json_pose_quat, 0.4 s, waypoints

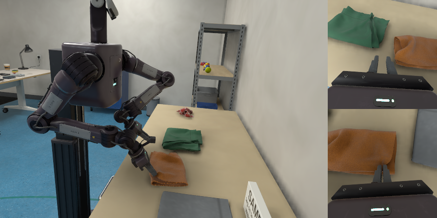R 349 -125 841, 54 19 -82, 34 -94 0, 4. L 271 154 872, 77 15 -62, 20 -98 0, 22. Base. Camera 477 -1002 1417, -11 95 -29, 99 13 6
{"right": {"position": [0.349, -0.125, 0.841], "rotation": [0.051, -0.939, -0.163, -0.299], "gripper": 0.004}, "left": {"position": [0.271, 0.154, 0.872], "rotation": [0.041, -0.896, -0.089, -0.433], "gripper": 0.022}, "base": [0.000, 0.000, 0.000]}

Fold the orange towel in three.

{"right": {"position": [0.351, -0.130, 0.841], "rotation": [0.055, -0.938, -0.162, -0.300], "gripper": 0.017}}
